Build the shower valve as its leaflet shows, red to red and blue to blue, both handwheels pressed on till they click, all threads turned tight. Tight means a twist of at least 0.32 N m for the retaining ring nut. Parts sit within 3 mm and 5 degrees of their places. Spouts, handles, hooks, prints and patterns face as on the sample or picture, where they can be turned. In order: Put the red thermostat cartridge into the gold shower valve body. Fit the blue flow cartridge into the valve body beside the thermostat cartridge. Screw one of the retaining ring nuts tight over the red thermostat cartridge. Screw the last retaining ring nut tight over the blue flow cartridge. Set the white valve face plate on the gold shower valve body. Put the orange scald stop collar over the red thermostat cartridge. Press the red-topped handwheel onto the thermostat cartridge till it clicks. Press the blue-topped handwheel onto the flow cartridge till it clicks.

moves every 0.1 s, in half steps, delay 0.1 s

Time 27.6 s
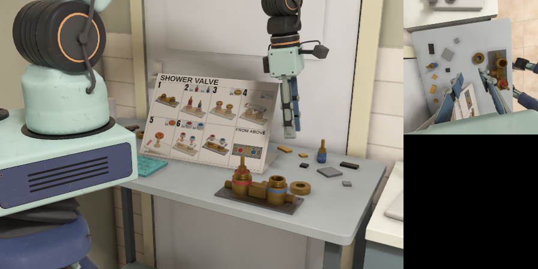C518 R552572499512599494462499408046e485444472

R516502518501502501500
R536502541502506504500
R553506560505510507500
R564506570506510508500
R568506574506512508500
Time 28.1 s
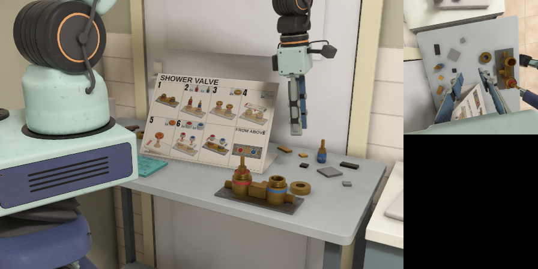C518 R561573509508600496457500410046e494453477

R567510575505512507500
R567520575505510507500
R564528570505510507500
R547538549504508504500
R527540530504504501500
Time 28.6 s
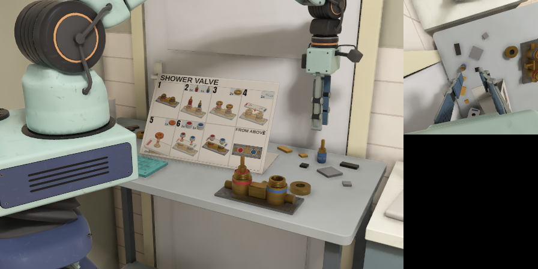C518 R578578528500600498448498415046e509480485

R512526514
hold
R501498501
hold
hold
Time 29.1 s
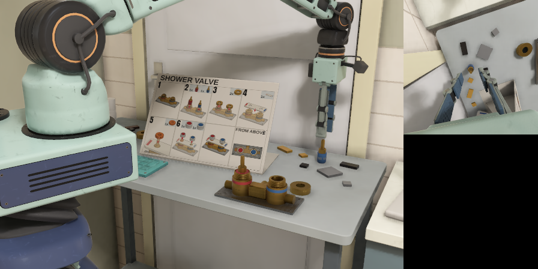C518 R580582530500600499447499415046e510484485

hold
hold
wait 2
R499526499
R499550499
R499562501
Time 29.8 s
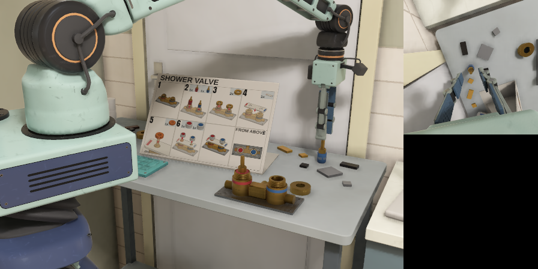C518 R580588530500600500447499415046e511486486

R500552500
R500530500
R500510500
hold
R500500500500502500460
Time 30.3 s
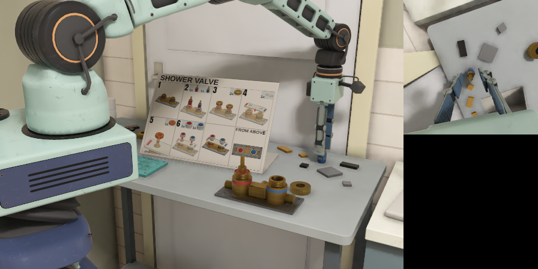C518 R579595530500600500447499415046e512491486

R500500500500502500460
R500500500500500500460
R500500500500500500463
hold
hold
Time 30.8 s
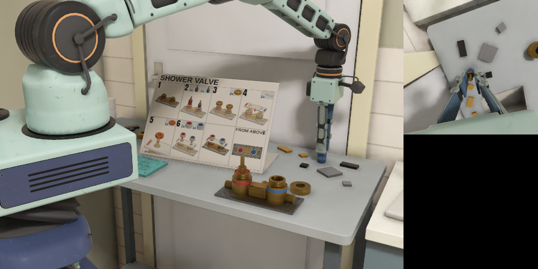C518 R579595530500600500447499415018e512491486

hold
hold
hold
hold
R500474497
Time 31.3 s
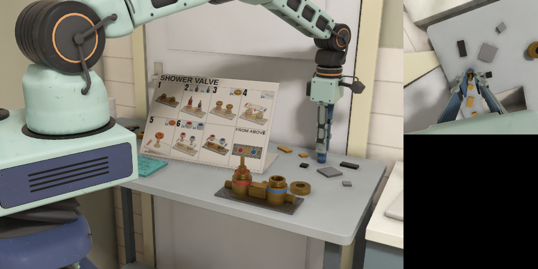C518 R579595530500600500447499415018e512491486

R494448492500498500500
R479430470500494500500
R461434445500492500500
R450446427500490500500
R444462419499488501500
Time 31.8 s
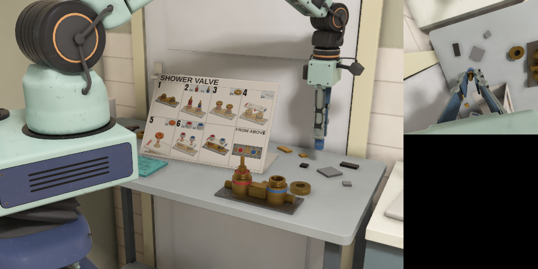C518 R573580520501600501451501413018e505468480

R441476416497488503500
R440484415497488503500
R439488413499486501500
R439490413499486501500
R440492412499488501500
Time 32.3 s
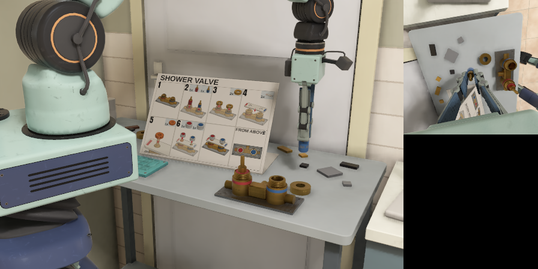C518 R556575496500600500462500407018e495448468

R441496413499488501500
R441500413499488501500
R444506419499488501500
R456516435499490501500
R471522457499494501500
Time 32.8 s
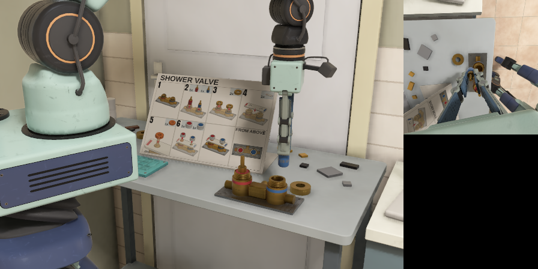C518 R542576475500600501473501404018e489438456

R485518481
R494506495499498501500
hold
hold
R503508500
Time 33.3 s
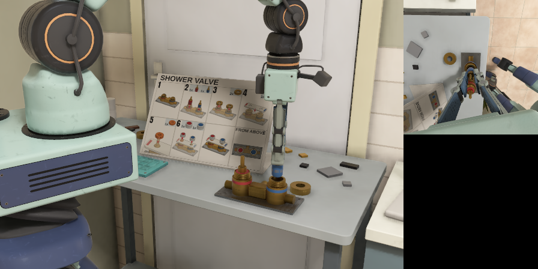C518 R540578472499600500474500403018e489438456

R503516500
R500522500
R496524499
R494528497499502501500
R496532499
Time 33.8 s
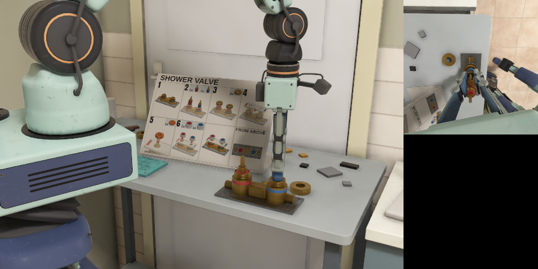C518 R540584472500600500474500403018e493441457

R496532499
R496530499
R496524499
R496524499
R494528497
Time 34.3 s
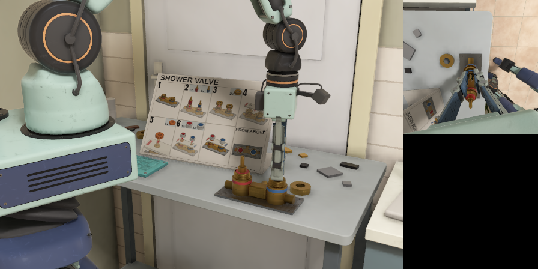C518 R540587472500600499474499404018e495443458

R494532497
R494536497499500504500
R494538497
R494536497
hold
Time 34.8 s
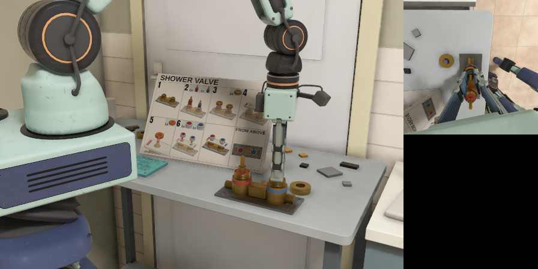C518 R540588472499600500473499404018e496444459

hold
R497518497499498501500
R500506500500498500528
R500502500
hold
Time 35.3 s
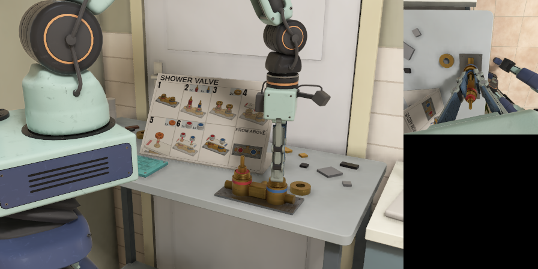C518 R540588472500600500474500403028e495443458

hold
hold
hold
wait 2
R500474500
R501448501500496500518
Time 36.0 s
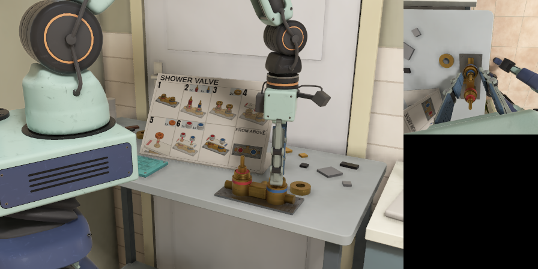C518 R540588472499600500474499403046e494442458

R509440508500474500500
R519452515500446500500
R526478522500424500500
R529500524500410500500
R529514524500406500500
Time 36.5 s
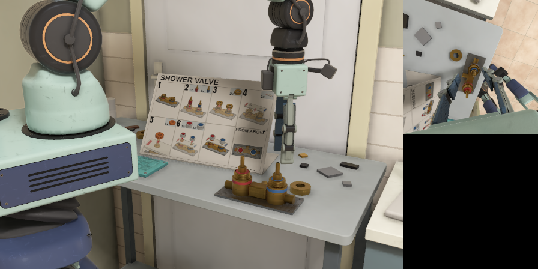C518 R544577476499600500518500402064e493440453

R531518526500404500500
R529524527500406500500
R529528527500406500500
R531540526501404499500
R529550524503408500500
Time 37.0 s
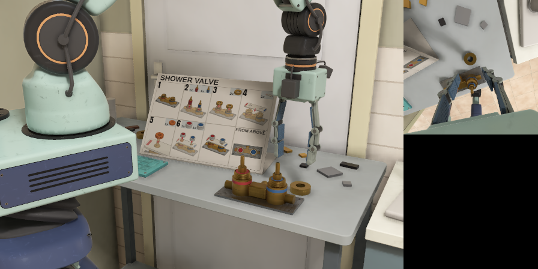C518 R552583483499600499589500454064e505448451

R521556519501434499500
R512554511501462499500
R503534506501484499500
hold
hold
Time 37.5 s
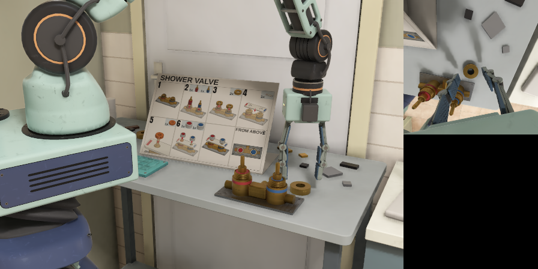C518 R556595486499600499600501495064e512457452

hold
R500514500
R500528500
R500532500
R499528499
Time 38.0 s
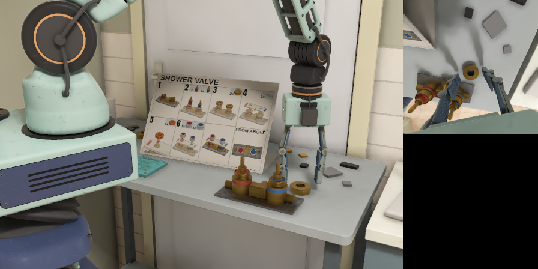C518 R556598486499600500600501495064e514459453

R499516499
R500506500
hold
R500500500500500500475
hold
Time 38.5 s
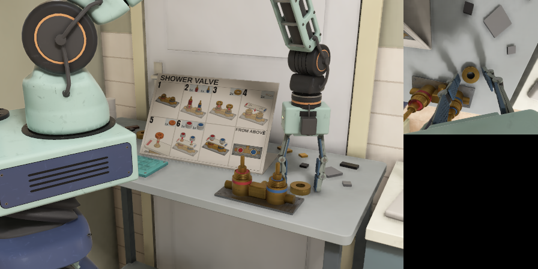C518 R556601486500600500600500495064e515461453

hold
hold
hold
hold
hold
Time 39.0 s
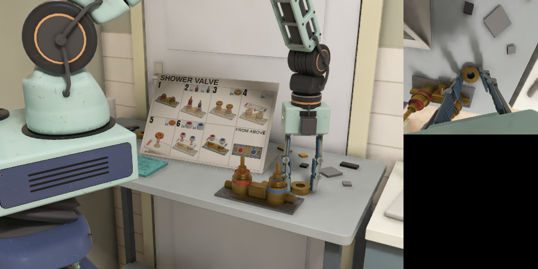C518 R556601486500600500600500495046e515460453

R500500500500500500504
hold
hold
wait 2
R500472500500498500500
R497444500500490500500
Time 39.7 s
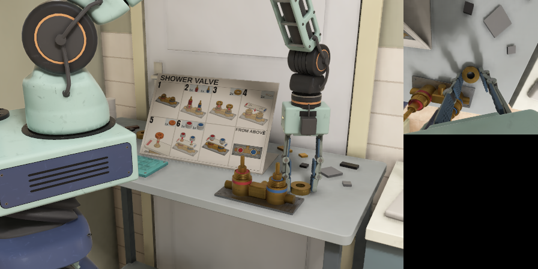C518 R556600486500600500600500496046e514459453

R483420498500466500500
R467414497500440500500
R457424496499420501500
R453446495499408501500
R453464495499404501500
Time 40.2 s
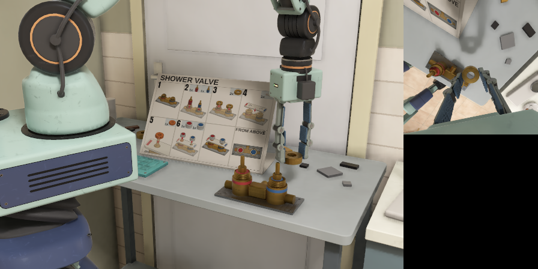C518 R547580485500600500586500552046e504446443

R453474495499404501500
R452480496501404501500
R452484496501404501500
R450486495500404500500
R452488496500402500500
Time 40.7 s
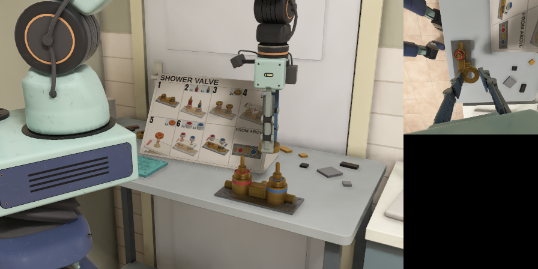C518 R534574484500600500512500599046e500441434

R452492496499402501500
R453498495499406501500
R460510496500420500500
R469520496501438501500e518514484
R483516498500466503500e518514489
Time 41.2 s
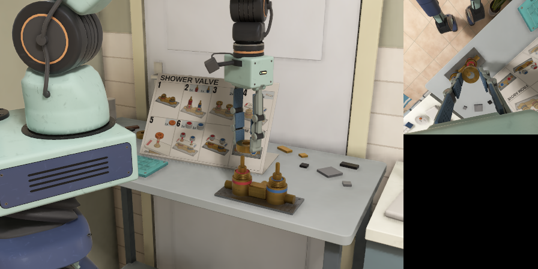C518 R522575483500600500438500579046e500441428

R494508500e508506497
Re500502500
hold
R500502500
R500520500
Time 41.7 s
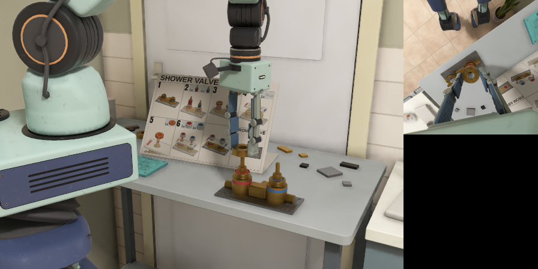C518 R522577483499600500435500576046e501442428

R499540499
R500546497
R500542500
R500532500
R500522500
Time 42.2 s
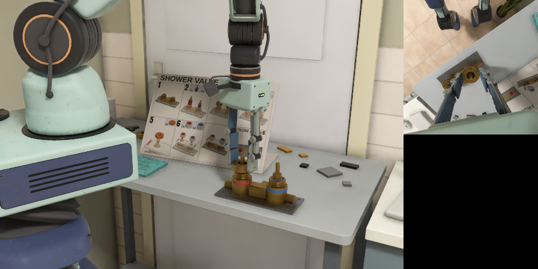C518 R522587483499600500435500576046e507447432

R499510499
hold
hold
R500502500500544500500
R500502500500588500500
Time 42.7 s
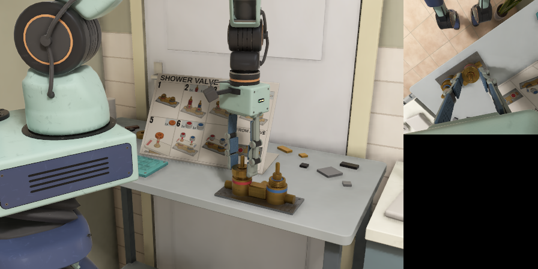C518 R522589483499600500444500583046e507447434

R500502500499606499500
R500502500499604499500
R500502500500606500500
R500502500499606501500
R500502500499604501500
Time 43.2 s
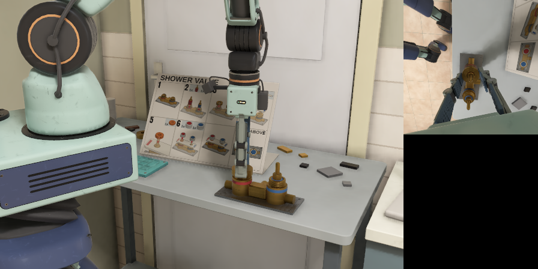C518 R522589483499600500539500592046e501443443

R500502500499604499500
R500502500497604500500
R500502500499606501500
R500502500500606500500
R500502500500606500500
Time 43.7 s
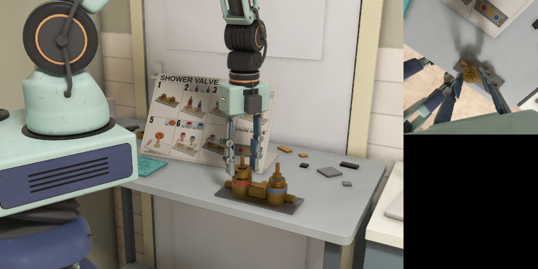C518 R522589483500600500598500518046e495441452

R500502500499606501500
R501502499499604501500
R501502499500604500500
R501502499500604500500
R501502499500606500500
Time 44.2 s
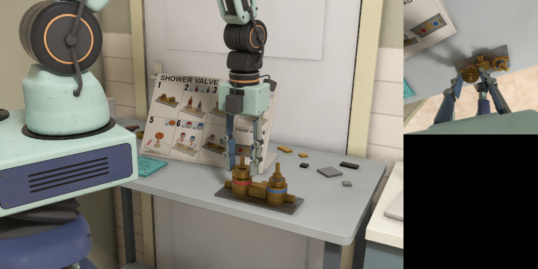C518 R522589483500600500569500428046e490440459

R501502499500604500500
R501502499500606500500
R501502499500606500500
R501502499500606500500
R501502499500604500500
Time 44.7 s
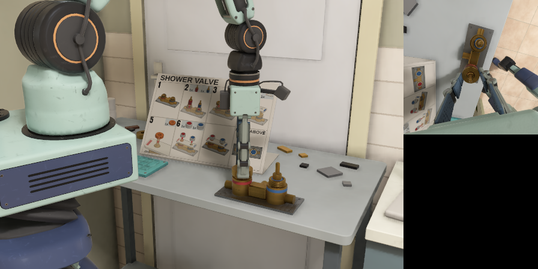C518 R522589483500600500478500403046e484440467

R501502499500604500500
R501502499500604500500
R501502499500606500500
R501502499500604500500
R501502499497604500500
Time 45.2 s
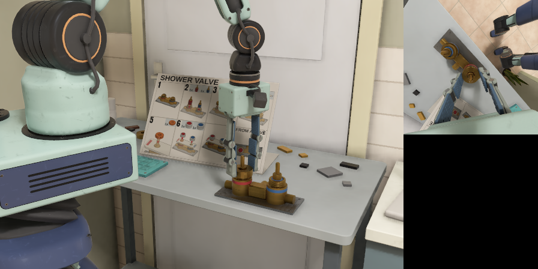C518 R522589483500600501406500465046e479442474

R501502499497604500500
R501502499500606500500
R501502499500606500500
R501502499499604501500
R503502500499606501500
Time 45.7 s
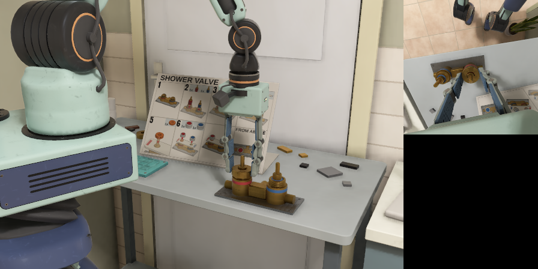C518 R522589483500600500419500559046e473446484

R503502500500604500500
R503500500500606500500
R503500500500606500500
R503500500500598500510
R503500500499562499500
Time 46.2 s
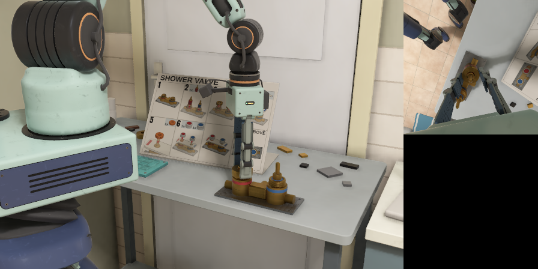C518 R522589483500600500503500600046e466451492

hold
R497502500500502500500
hold
hold
hold
hold
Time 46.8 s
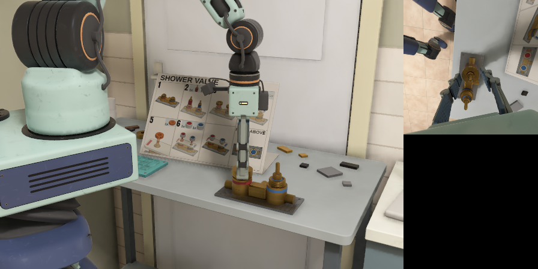C518 R522589483501600500512500599056e465452493

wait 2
R499502499
hold
R500500500
hold
R500500500500492500500
R500500500500456500500
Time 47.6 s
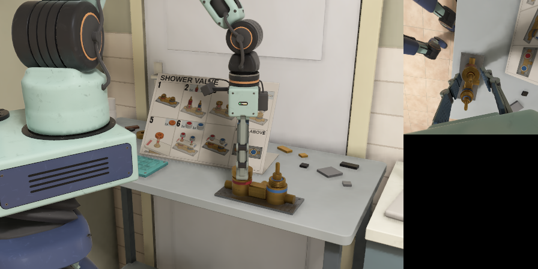C518 R522589483501600500510500600056e466452493

R500500500500416500500
R501500499500394500500
R501500499500392500500
R500498500500392500500
R500498500500390500500
